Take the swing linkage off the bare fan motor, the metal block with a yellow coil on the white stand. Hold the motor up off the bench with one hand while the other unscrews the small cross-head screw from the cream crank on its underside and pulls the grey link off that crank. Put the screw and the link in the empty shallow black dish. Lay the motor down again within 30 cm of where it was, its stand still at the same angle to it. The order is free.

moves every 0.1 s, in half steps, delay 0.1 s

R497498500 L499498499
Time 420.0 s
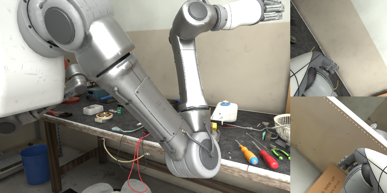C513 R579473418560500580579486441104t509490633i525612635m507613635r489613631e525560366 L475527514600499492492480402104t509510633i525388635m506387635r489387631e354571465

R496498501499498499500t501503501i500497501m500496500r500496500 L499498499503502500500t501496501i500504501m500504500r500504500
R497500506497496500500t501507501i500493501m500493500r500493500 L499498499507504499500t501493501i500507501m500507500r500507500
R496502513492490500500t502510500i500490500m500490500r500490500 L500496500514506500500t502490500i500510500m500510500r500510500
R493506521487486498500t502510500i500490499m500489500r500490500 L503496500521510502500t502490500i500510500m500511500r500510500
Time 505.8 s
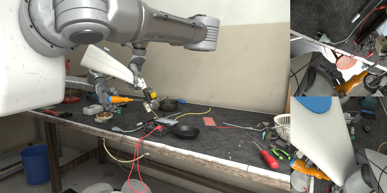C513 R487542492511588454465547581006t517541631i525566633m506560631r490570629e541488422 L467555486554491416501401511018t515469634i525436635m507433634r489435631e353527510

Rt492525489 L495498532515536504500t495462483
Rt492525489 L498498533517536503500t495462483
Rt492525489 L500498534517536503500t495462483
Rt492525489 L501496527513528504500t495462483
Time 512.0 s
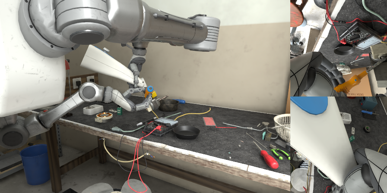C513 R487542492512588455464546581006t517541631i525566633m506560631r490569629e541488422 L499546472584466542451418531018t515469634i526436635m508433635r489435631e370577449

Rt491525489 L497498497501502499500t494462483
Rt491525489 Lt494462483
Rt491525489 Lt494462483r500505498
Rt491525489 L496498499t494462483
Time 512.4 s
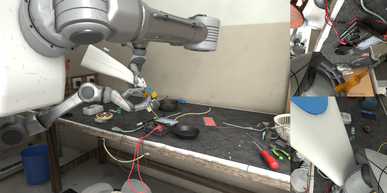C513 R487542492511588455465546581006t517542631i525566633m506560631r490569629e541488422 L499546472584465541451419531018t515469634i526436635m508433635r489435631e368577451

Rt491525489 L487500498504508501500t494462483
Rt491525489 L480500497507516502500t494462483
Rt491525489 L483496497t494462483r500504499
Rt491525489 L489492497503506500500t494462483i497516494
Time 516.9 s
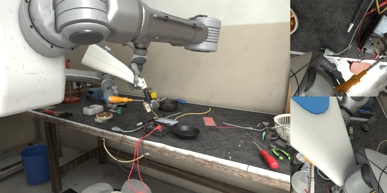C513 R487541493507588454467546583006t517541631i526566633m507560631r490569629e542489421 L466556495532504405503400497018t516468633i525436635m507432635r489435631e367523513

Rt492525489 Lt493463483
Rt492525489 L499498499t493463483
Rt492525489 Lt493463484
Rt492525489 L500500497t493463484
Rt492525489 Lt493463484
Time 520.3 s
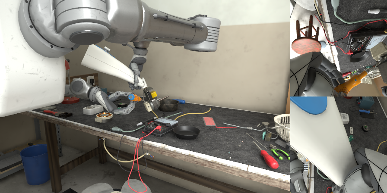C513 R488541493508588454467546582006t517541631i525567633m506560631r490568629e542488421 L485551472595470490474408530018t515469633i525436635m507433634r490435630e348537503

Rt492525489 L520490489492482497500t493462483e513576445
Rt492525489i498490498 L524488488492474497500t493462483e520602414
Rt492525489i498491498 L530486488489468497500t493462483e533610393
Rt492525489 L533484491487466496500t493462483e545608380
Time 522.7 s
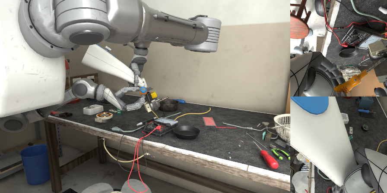C513 R488541492506588453467546583006t517541631i525566633m506560631r489568630e542489421 L493545470591467523461414531018t515469633i526437635m507433634r490435631e359569470

Rt492525489 L467510507514534503500t494462483e453388632
Rt492525489 L466510508514536503500t494462483e461368632
Rt492525489 L466510508514534503500t494462483e476358621
Rt492525489 L469506511514532503500t494462483e486366600
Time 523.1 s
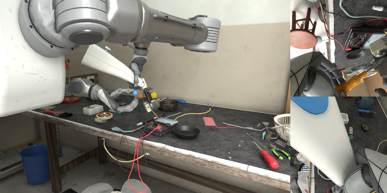C513 R487541493506588453467546583006t517541631i525566633m506560631r489568630e542489421 L487548471595468498470410532018t515469633i526437635m507433634r490435631e350550493

Rt492525489 L470508518515530504500t494462483
Rt492525489 L470510524515530504500t494462483e476470512
Rt492525489i498490497m500497499 L470508521514534503500t494462483
Rt492525489 L470506518513536502500t494462483
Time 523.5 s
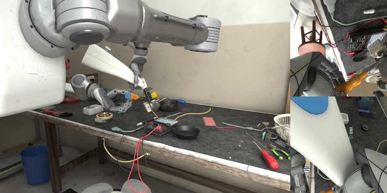C513 R488541493506588453467546583006t517541631i525566633m506560631r489568630e542489421 L481550474593473475480406528018t515469633i526437635m507433634r490435631e346530506

Rt492525489 L471504519516536502500t494462483
Rt492525489i499491498r500491497 L474504522516534502500t494462483
Rt492525489 L477504525514534503500t494462483
Rt492525489 L478504527514534503500t494462483
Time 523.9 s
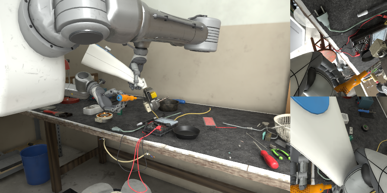C513 R487541493506588453467546583005t517541631i525566633m507560631r489568630e542489421 L474552478584478450489403523018t515469633i526437635m507433634r490435631e343534503

Rt492525489 L481502527515534504500t494462483
Rt492525489 L483502528515534504500t494462483
Rt492525489 L484500529515536504500t494462483
Rt492525489 L485502531514536503500t494462483
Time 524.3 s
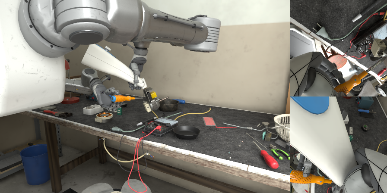C513 R487541493506588453467546583006t517541631i525566633m507560631r490568630e542489421 L470553483569487429496401515018t515469633i526436635m507433634r490435631e347530507

Rt492525489 L490500532514534503500t494462484r499505498
Rt492525489 L491500531515534504500t494462483
Rt492525489 L494498531515534504500t494462483
Rt492525489 L495498532515536504500t494462483
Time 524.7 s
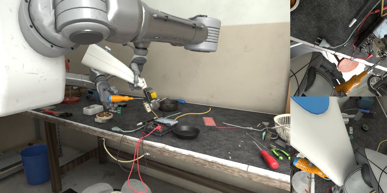C513 R487541493506588453467546583006t517541631i525566633m507560631r490568630e542489421 L467554489552494415500400507018t515469633i526437635m507433634r489435631e355524512

Rt492525489 L498496533515534504500t494462484
Rt492525489 L501494533515534504500t494462484
Rt492525489 L501494524513526504500t494462483
Rt492525489 Lt494462483
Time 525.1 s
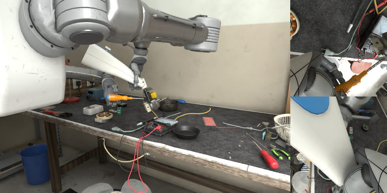C513 R487541493506588453467546583006t517541631i525566633m507560631r490568630e542489421 L465554497528505404504400495018t515469633i526436635m507433634r489435631e367518515

Rt492525489 Lt494462484
Rt492525489 Lt494462484
Rt492525489 Lt494462484
Rt492525489 L500500494t494462483
Rt492525489 L500504489497498503500t494462483
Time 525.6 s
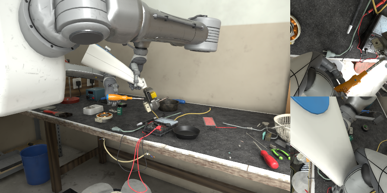C513 R487541493506588453467546583006t517541631i525566633m507560631r490568630e542489421 L465554497525508403504400493018t515469634i526436635m507433634r489435631e371516516

Rt492525489 L502504487496496504500t494462483
Rt492525489 L502502490496494504500t494462483
Rt492525489 Lt494462483
Rt492525489 L499500496t494462483i497516493
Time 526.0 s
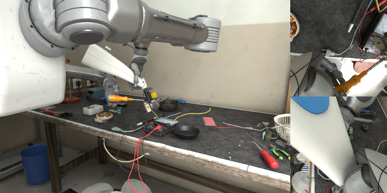C513 R488541493506588453467546583006t517541631i525566633m507560631r490568630e542489421 L466555496527506404507400496018t515469633i526436635m507433634r489435631e370517516

Rt492525489 L500500497t494462483
Rt492525489 Lt494462483
Rt492525489 L500498500t494462483i497516494
Rt492525489 Lt494462483
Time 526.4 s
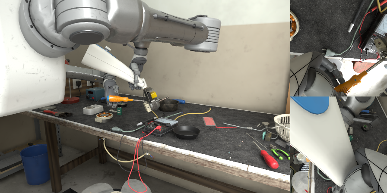C513 R488541493506588453467546583006t517541631i525566633m507560631r490568630e542489421 L466556496527506404507400496018t515469633i526437635m507433634r489435631e370517515

Rt492525489 L500498500t494462483
Rt492525489 L500500497t494462483
Rt492525489 Lt494462483
Rt492525489 L501500496t494462483
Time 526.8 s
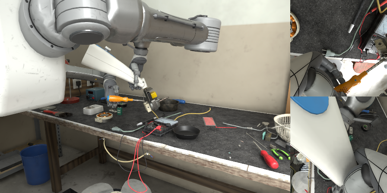C513 R488541493506588453467546583006t517541631i525566633m507560631r490568629e542489421 L466556496527506404507400496018t515469633i526437635m507433634r489435631e371517515

Rt492525489 Lt494462483
Rt492525489 Lt494462483
Rt492525489 L500498497t494462483
Rt492525489 Lt494462483r501505498
Rt492525489 Lt494462483
Rt492525489r500491496 Lt494462483
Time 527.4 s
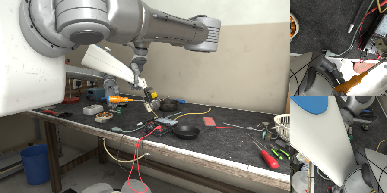C513 R488542493506588453468546583006t517541631i525566633m507560631r490568629e542489421 L466556496527506404507400496018t515469633i526437635m507433634r489434631e371517515

Rt492525489 L499494499t494462483m499513494
Rt492525489 Lt494462483r500504499
Rt492525489r499492497 L500494500t494462483
Rt492525489 L499496499t494462483
Rt492525489 L499496499t494462483r500505498
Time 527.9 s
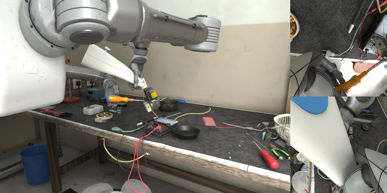C513 R488541493506588453468546583006t517541631i525566633m507560631r490567629e542489421 L466556497528506404507400496018t515469633i526437635m507433634r490434631e371517515

Rt492525489 Lt494462484
Rt492525489 Lt494462484
Rt492525489 Lt494462484
Rt492525489 L501498496t494462484
Rt492525489 L501500496t495462483i496516493
Rt492525489 L501502496t495462483
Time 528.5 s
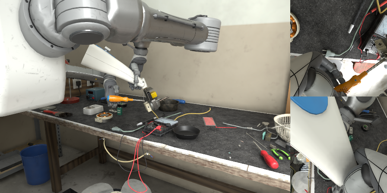C513 R487541493506588453467546583006t517541631i525566633m507560631r489568629e542489421 L466556497527506404507400496018t515469634i526437635m507433634r490434631e371517516

Rt492525489 L500500494t495462483
Rt492525489 Lt495462483i498517493m500514494
Rt492525489 Lt495462483
Rt492525489 Lt495462483r499504499
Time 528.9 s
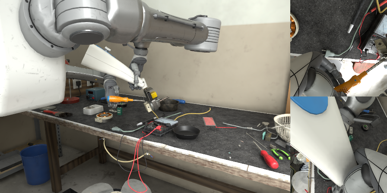C513 R488542493506588453467546583006t517541631i525566633m507560631r489568629e542489421 L466556496527506404507400496018t515469634i524437635m507433634r490434631e371517515

Rt492525489 L500498497t495462483i498516493
Rt492525489r500492497 L499496496t495462483
Rt492525489 L497492494t495462483r500505498
Rt492525489 L496490496t495462483
Rt492525489 L496488496t495462483
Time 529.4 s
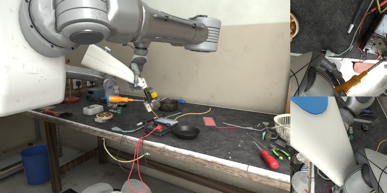C513 R488541493506588453467546583006t517541631i525566633m507560631r489568629e542489421 L466556496527506404507400496018t515469634i525436635m508433635r489434631e371517515

Rt492525489 Lt495462483
Rt491525489 L499494496t495462483
Rt491525489 Lt495462483
Rt491525489 Lt495462483
Rt491525489 Lt495462483
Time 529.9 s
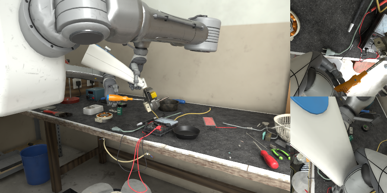C513 R487541493506588453467546583006t517541631i525566633m507560631r489568629e542489421 L466555496528506404507400496018t515469633i525436635m508432635r489434631e370517516

Rt491525489 L500498494500498500500t495462483m498514493
Rt491525489 L502500490499496499500t495462483
Rt491525489 L503502492499496499500t495462483
Rt491525489 L501502496t495462483
Rt491525489 Lt495462483
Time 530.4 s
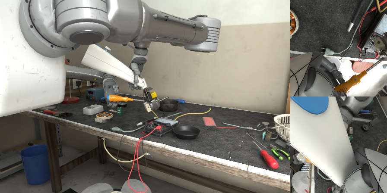C513 R487541493506588453467546583006t517541631i525566633m507560631r489568629e542489421 L466555495529505405507400497018t515468633i525436635m506433635r489435631e369518515

Rt491525489 L499500499t495462483
Rt491525489 Lt495462483
Rt491525489 L499498499t495462483
Rt491525489 L499498499t494462483
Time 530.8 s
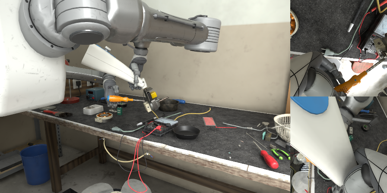C513 R487541493506588453467546583006t517541631i525566633m507560631r489568629e542489421 L466556495530505405506400497018t515469634i525436635m506433634r489434631e369518515

Rt491525489 L500500497t494462483
Rt491525489 Lt494462483
Rt491525489 L501500496t494462483m500514493
Rt491525489 L500500497t494462483
Rt491525489 Lt494462483
